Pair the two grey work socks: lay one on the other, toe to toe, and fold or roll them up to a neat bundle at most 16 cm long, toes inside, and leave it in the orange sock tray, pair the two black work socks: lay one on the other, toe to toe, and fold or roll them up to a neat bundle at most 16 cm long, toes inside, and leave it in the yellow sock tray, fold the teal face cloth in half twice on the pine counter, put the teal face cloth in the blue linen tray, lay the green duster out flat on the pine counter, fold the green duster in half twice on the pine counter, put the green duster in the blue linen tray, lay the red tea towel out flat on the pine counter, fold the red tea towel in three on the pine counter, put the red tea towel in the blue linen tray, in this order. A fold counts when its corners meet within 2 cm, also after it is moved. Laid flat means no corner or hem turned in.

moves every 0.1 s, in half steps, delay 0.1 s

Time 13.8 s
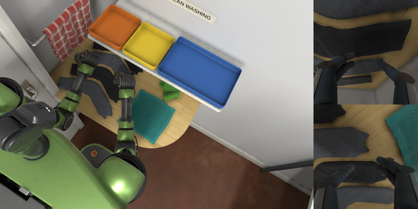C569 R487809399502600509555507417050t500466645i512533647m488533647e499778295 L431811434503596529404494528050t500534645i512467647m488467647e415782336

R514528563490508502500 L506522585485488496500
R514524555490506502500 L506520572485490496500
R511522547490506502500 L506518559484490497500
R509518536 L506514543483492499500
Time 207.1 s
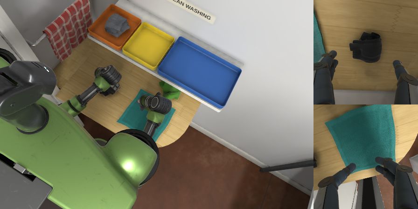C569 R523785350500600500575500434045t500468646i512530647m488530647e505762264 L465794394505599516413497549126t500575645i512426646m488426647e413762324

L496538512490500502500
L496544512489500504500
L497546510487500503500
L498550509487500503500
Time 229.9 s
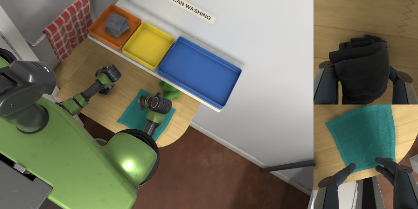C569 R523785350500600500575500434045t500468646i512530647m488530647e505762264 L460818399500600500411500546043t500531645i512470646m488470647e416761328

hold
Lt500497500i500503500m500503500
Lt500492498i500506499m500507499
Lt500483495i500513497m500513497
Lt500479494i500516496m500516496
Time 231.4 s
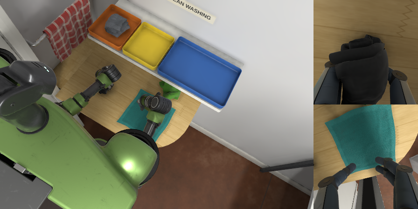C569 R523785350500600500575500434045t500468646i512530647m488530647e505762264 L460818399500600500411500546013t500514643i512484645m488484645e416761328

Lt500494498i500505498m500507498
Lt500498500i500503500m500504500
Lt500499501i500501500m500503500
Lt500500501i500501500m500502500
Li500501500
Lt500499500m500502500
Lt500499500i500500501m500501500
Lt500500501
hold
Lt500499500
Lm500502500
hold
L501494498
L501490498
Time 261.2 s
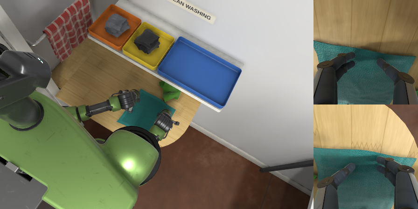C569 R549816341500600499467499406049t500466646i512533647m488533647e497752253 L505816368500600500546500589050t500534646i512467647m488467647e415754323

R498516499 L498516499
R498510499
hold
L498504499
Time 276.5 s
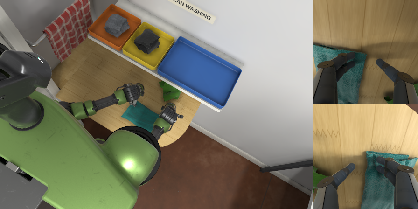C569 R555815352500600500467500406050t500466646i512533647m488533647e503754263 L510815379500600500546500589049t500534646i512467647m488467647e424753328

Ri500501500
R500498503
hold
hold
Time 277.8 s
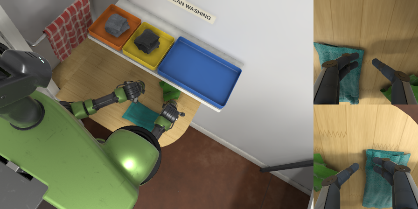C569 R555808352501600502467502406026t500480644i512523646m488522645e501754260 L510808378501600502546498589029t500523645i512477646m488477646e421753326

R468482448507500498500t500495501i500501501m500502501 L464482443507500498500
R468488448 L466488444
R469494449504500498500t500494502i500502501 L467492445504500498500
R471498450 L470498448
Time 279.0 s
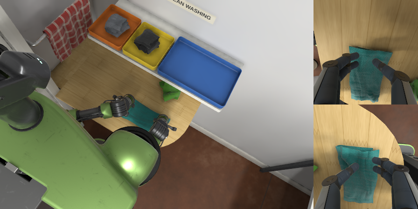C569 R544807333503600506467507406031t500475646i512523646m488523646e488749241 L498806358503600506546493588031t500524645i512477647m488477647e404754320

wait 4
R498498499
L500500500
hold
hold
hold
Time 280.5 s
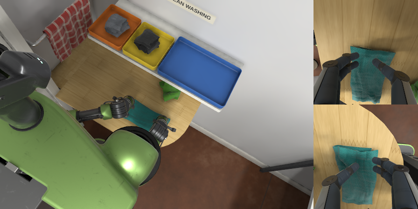C569 R543808332503600506467507406031t500475646i512523646m488523646e488748241 L498808357503600506546493588031t500524645i512477647m488477647e404754320

R496532499 L496532489
R496532499 L498532490
R497532497 L498530493
R498528499 L498528496
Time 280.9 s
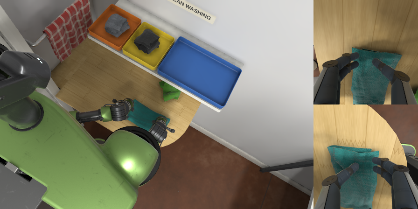C569 R543813332503600506467507406031t500475646i512523646m488523646e488748241 L498813355503600506546493588031t500524645i512477647m488477647e404754320

R498522499 L498522499
R498516499 L500518500
R498510499
hold
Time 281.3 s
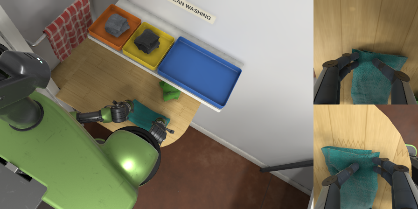C569 R543817332503600506467507406031t500475646i512523646m488523646e489749241 L498817355503600506546493588030t500524645i512477647m488477647e404754320

hold
Lt500501500
Ri500501501 Lm500499500
Ri500502501m500501501
Rt500502500i500499501m500499501
R500504500t500506498i500497499m500497499 L499504502t500495499i500505499m500505499
R500504503t500513496i500491498m500492498 L500504503t500487496i500510497m500510497
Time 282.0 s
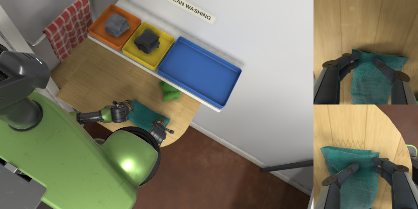C569 R543817332503600506467507406029t500476646i512522647m488523647e489749241 L498817355503600506546493588030t500524645i512477647m488477646e404754320

R502504504t500520492i500485495m500486495 L502504504t500478491i500518494m500518494
R501502506t500523490i500482494m500482494 L503502505t500474487i500522492m500521492
R501500506t500518491i500484494m500484494 L502500507t500480491m500517494
R501498506t500513494i500487495m500486495 L501498506t500486494i500514495m500514495
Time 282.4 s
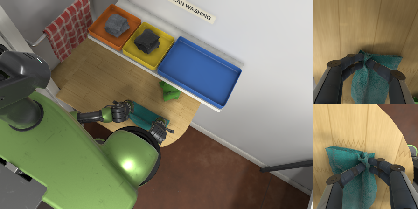C569 R543818333503600506467507406003t500492640i512513644m488513644e489749242 L498818356503600506546493588002t500508639i512489643m488489643e405754320

R501498506t500511496i500487496m500488496 L501498506t500487495i500513495
R502496507t500514493i500485494m500486494 L501498506i500514494m500515494
R502496507t500516492i500484493m500484493 L502498507t500486494
R502496507t500518491i500482493m500483493 L502498507t500484492i500516493m500517493
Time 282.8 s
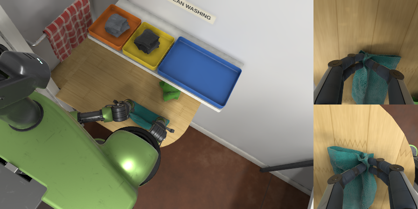C569 R543817334503600506467507406003t500492640i512512644m488512644e490749242 L499818356503600506546493588002t500507640i512489644m488489644e405754320

R502498507t500519490i500482492m500482492 L502498507t500482491i500518493m500519492
R502498507i500481492 L502498507t500482490i500519492m500519491
R502498507t500519489m500481491 L502498507t500481490m500520491
R502500507i500481491 L505498507t500481489i500519491
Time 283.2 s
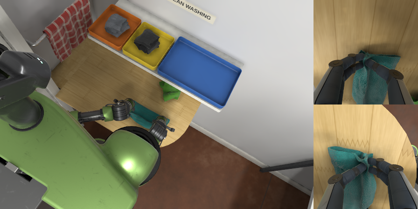C569 R544817335503600506467507406002t500493641i512512645m488512644e491750243 L499817358503600506546493588001t500507641i512489645m488489645e406754320

R501500506 L503500505
Rt500520489 Lt500480489
Lm500520490
Li500520491
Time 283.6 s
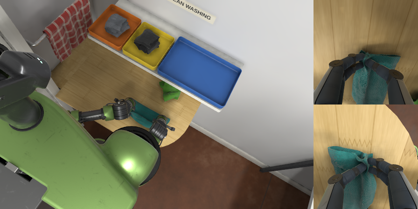C569 R544817336503600506467507406002t500493641i512512645m488512644e491750244 L500817359503600506546493588001t500507641i512490645m488489645e406754320

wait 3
R500496500 L498496499i500520490
R500492500 L498492499
R500484500 L500486500
R500480500 L500480500
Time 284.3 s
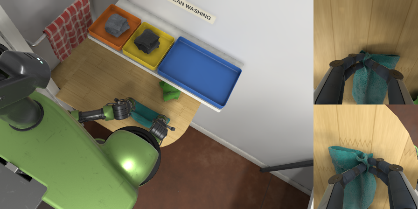C569 R544817336503600506467507406002t500493641i512512645m488512645e491750244 L500817359503600506546493588001t500507641i512490645m488489645e406754320

R500474503i500480491 L500474503
R502472504 L502470504
R502470507 L502470507
R504470508 L505470509
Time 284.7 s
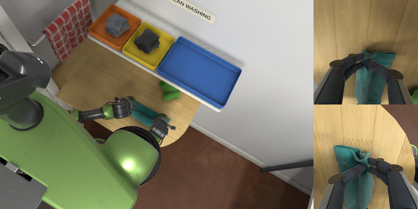C569 R545812337503600506467507406002t500493641i512511645m488512645e491750244 L500812359503600506546493588001t500507641i512490645m488489645e406754320

R506470512 L506472512
R506474512 L506474512
R505480509 L504480511
R504484508 L504484508
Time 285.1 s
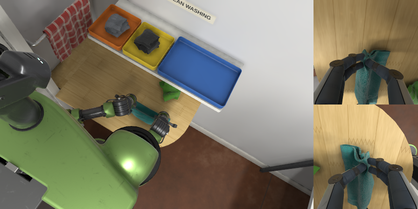C569 R546808339503600506467507406002t500493641i512511645m488512645e492750245 L501808361503600506546493588001t500507641i512490645m488489645e408754321

L502490504
hold
hold
hold
R498502496 L498502496
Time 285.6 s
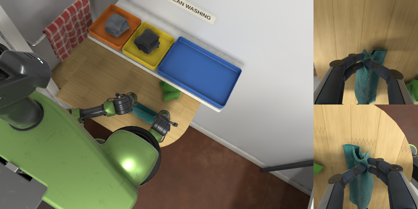C569 R546807339503600506467507406002t500493641i512511645m488512645e493751246 L502807362503600506546493588001t500507641i512490645m488489645e408754321

R497504495 L497506495
R496510492 L494512492
R495516491 L493516489
R492522488 L492520488
R492524488 L492524488
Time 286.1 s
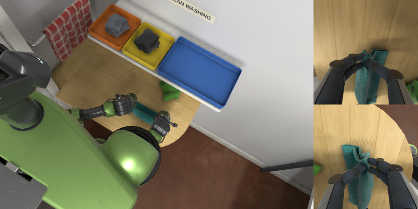C569 R546809338503600506467507406002t500493641i512511645m488512645e492750245 L501809361503600506546493588001t500507641i512490645m488489645e407754321

R492526488 L492528488
R493528489503500500500 L493528489501500498500
R495528491507500498500 L495528491505500497500
R496526492511500496500 L496524492509500495500
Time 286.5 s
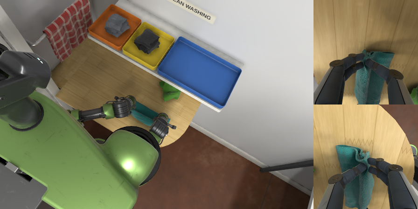C569 R545813337503600507467507406002t500493641i512511645m488512645e491750244 L500813359503600506546493588001t500507641i512490645m488489645e406754320

R495520493511500496500 L497520495511500493500
R497514495510500498500 L497516495509500495500
R497508497507500498500
hold
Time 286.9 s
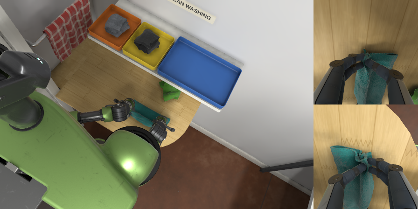C569 R544816336504599511467512406002t500493641i512511645m488512644e489749242 L500816359505599511546488588001t500507641i512490645m488490645e405754320

L497502500501500498500
hold
hold
hold
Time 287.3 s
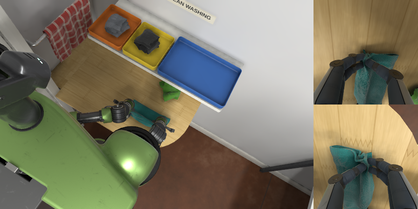C569 R544817336505599513467514407002t500493641i512511645m488512644e489749241 L500817359506599512546486588001t500507641i512490645m488490645e404754320

R498500496i500481491m500481492 L498502496
R498500493t500513494i500487494m500487495 L497502495t500487494i500513494m500514494
R496500492t500498501i500499499m500499499 L495502491t500502501i500500499m500501499
R496500492t500488504i500507501m500507501 L495500491t500511504i500492501m500493501
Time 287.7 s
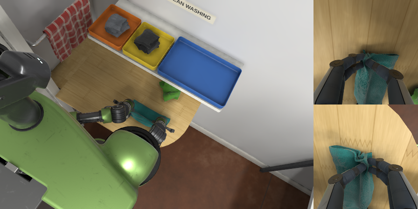C569 R544817335505599513467514407003t500492642i512512645m488512645e488748241 L499817358507599512546486588002t500508641i512490645m488489645e403754320

R496500492t500484504i500511501m500510501 L495500491t500516504i500488501m500488501
R495500491t500486504i500509502m500509502 L495500491i500489502m500491501
R498500490t500487502i500509501m500508501 L494500492t500514502i500487502m500490501
R496500489t500494500i500507501m500507501 L494502492t500510501i500488501
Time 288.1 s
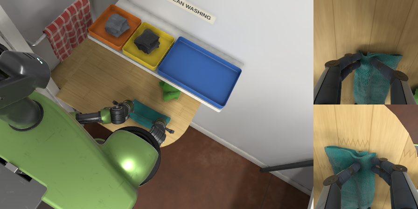C569 R543817334505599513467514407028t500475646i512520646m488520646e488748240 L499817357507599512546486588027t500524645i512480646m488480646e403754320

R498500490t500499500i500507501 L494502492t500508501i500489502m500493501
R496502489t500503499m500505501 L495502491t500499500i500491501
R496502489t500502499i500502500m500502500 L493502489t500494499i500500501m500502500
R495502491t500504499i500497500m500497500 L493502489t500486496i500508499m500509498
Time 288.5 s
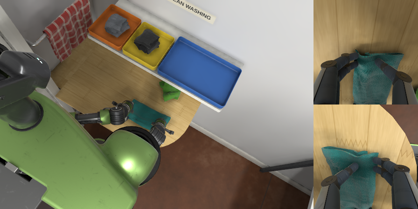C569 R543817333505599513467514407032t500475645i512524646m488524646e487748239 L498817356507599512546486588035t500528646i512475646m488476646e402754320

R496502492t500507498i500494499m500494499 Lt500481493i500514496m500515495
Rt500508498i500493499m500493499 Lt500484494i500513496m500513496
Lt500494499i500507499m500506499
Rt500502500i500498500m500498500 Lt500502502i500501501m500500501
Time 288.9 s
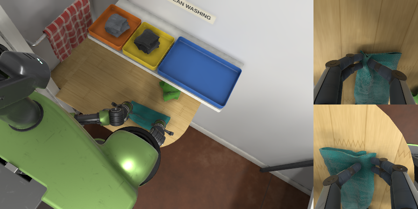C569 R543817332505599513467514407018t500482643i512517645m488517645e486747239 L497817355507599512546486588007t500512641i512487643m488488643e401754320

Rt500499501 Lt500503503i500499502m500499502
Lt500503502i500498502
Rt500498501i500501501m500501501 Lt500503502m500499502
hold
Lt500502501
R500502500
Li500499501
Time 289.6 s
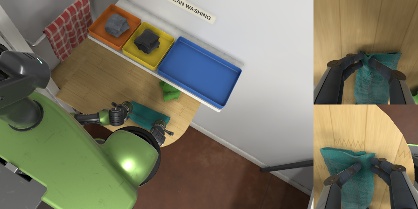C569 R543817332505599513467514407020t500480645i512517646m488517646e486747239 L497817355507599512546486588014t500517645i512486646m488487646e401754320

hold
Lt500501501
Rt500499501
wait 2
R498500499 L498502499
R498502496 L497502495
R495502493 L495502493
R493502489 L493500489
R490500484 L492500488
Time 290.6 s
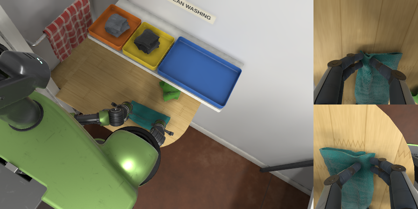C569 R543817331505599513467514407020t500479646i512517646m488517646e486747238 L497817354507599512546486588014t500518645i512486646m488487646e401754320

R490500481 L491500485
R488500480 L490500484
R488502480 L491500482
R490502481 L490500484
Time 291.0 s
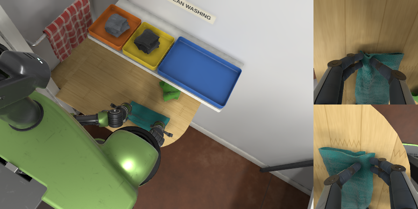C569 R541817329505599513467514407020t500479646i512517646m488517646e484746236 L496817352507599512546486588015t500518645i512486646m488487646e399753320

R490500481 L490502484
R490500481 L490502484
R488502480 L491502482
R490502481 L490500484
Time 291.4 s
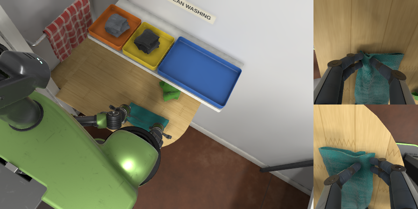C569 R540817326505599513467514407020t500479646i512517646m488517646e482745234 L495817350507599512546486588015t500518645i512486646m488487646e398753320

R490502484 L491500485
R493500487 L493500489
R493500489 L495500491
hold
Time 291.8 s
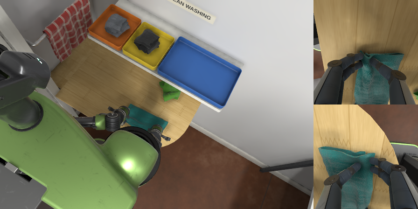C569 R538817324505599513467514407020t500479646i512517646m488517646e481744232 L493817348507599512546486588015t500518645i512486646m488487646e396753320

hold
hold
hold
R498496499i500502501m500502501 L498496499t500501500i500498501m500498501
R498488499t500496500i500506501m500506501 L498488499t500505500i500493501m500493501
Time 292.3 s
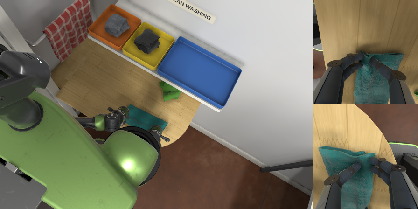C569 R538817323505599513467514407020t500479646i512517646m488517646e480743232 L493817347507599512546486588015t500518645i512486646m488487646e396753320

R498478499498494499500t500493500i500510501m500510501 L498478499500494500500t500509500i500488501m500487501
R500468503497486497500t500492500i500510500m500510500 L500468503497488500500t500510500i500488500m500487500
R503460513494478498500 L502460510496480499500
R506454521493470497500i500503500 L508454519496474499500
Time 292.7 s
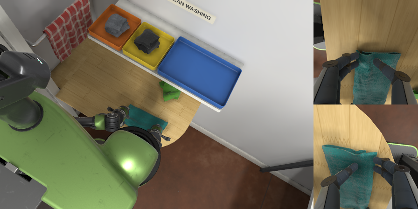C569 R538814323505599512470513405036t500472646i512526647m488526647e480743232 L493814347506599512543487589035t500527646i512475647m488475647e396753320

R507454529491466498500 L513454526494472498500t500501500
R509458533491464498500 L514460530494470498500
R507468536490466500500 L512468533496472499500
R508476538492466501500 L509478536496472499500
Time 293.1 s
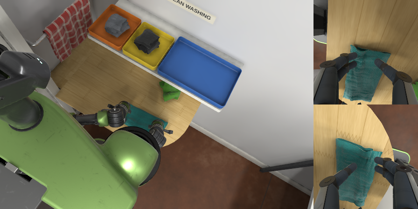C569 R539807328504600508490508401040t500471646i512528647m488528646e484746237 L495807352506599509527489596040t500529646i512472646m488472647e401754320

R506482541492468501500 L504484539498474499500
R504486542493468502500 L500488544498476499500
R505490545493468502500 L494488549498476499500
R503492547492468504500 L491490552498476499500
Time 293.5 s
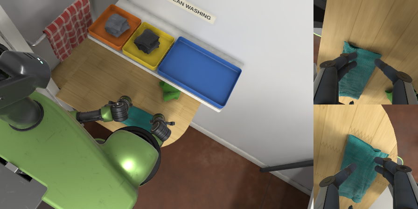C569 R540804335503600504507504400040t500471646i512528647m488528646e490750244 L496804358505599509513491599040t500529646i512472646m488472647e406754320

R503494547493470502500 L488492552500478497500
R502494545493474502500 L490494551501480498500
R501496537496478502500 L489496542501484498500
R500496528497484503500 L491498534500488500500
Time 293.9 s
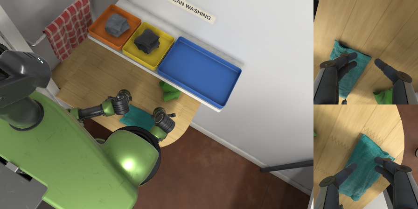C569 R541804341501600501521501402040t500471646i512528647m488528646e495752251 L494803365505599509503491600040t500529646i512472646m488472647e407754321

R499498517499490502500
hold
hold
hold
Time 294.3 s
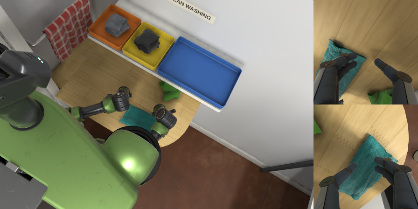C569 R541804344500600500527500404040t500471646i512528647m488528646e498753255 L493803369505600509499491600040t500529646i512472646m488472647e409754321

hold
B496498500
B485493500
R498498496 B470487500
B458482500
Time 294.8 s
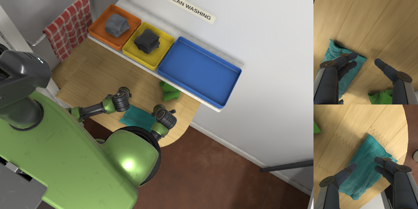C569 R540804341500600499527499404040t500471646i512528647m488528646e497753248 L493804366505600508499492600040t500529646i512472646m488472647e408754314

L497494487 B452480500
B454480499
B464484499
B480491500
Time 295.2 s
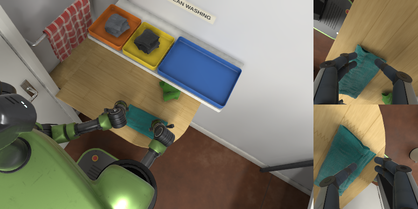C569 R538803320500600501526500404040t500471646i512528647m488528646e495753232 L491803345505599509499491600040t500529646i512472646m488472647e406754298

hold
hold
hold
hold
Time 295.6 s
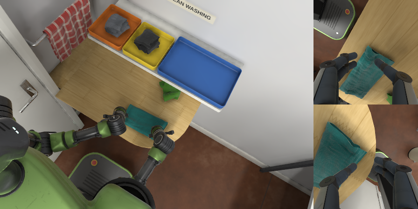C569 R538804316500600500526500404040t500471646i512528647m488528646e495753227 L491804341505600509499491600040t500529646i512472646m488472647e406754293

hold
hold
hold
hold
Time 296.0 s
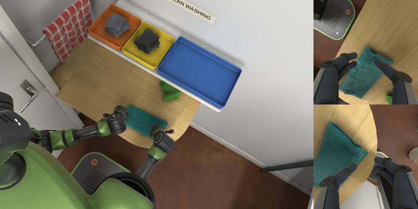C569 R538803316500600500526500404040t500471646i512528647m488528646e495753227 L490803341505599509499491600040t500529646i512472646m488472647e406754293

hold
hold
hold
hold
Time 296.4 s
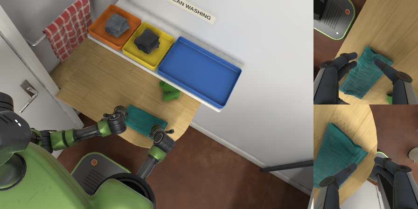C569 R538804316500600500526500404040t500471646i512528647m488528646e495753227 L491804341505600509499491600040t500529646i512472646m488472647e406754293

R496498499500496500500t500504500i500496500m500496500 L500498497500496500500t500496500i500504500m500504500
R496500502500494500500t500508498i500495499m500495499 L501500498500492500500t500493498i500505499m500505499
R492500506500488500500t500503500i500497500m500497500 L504500498497484500500t500497500i500503500m500503500
R491500508500484500500t500508498i500494499m500494499 L505502497496478499500t500492498i500506499m500506499
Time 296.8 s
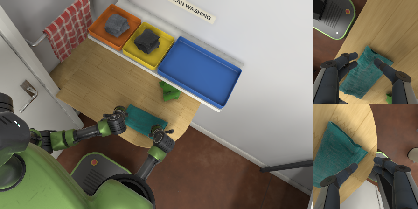C569 R538804316500600500528500404032t500476645i512525646m488525646e495753227 L491803341504600509497491600032t500525645i512476646m488476646e407754293

R487502510500478500500t500515495i500488497m500488497 L508502496494472501500t500485495i500511497m500512497
R487504510500474500500t500498501i500501501m500501501 L508504494494466501500t500502501i500499501m500499501
R487506510498472499500t500493502i500504501 L509506495494464501500m500496501
R488506511498472499500 L508506494494462501500i500494502
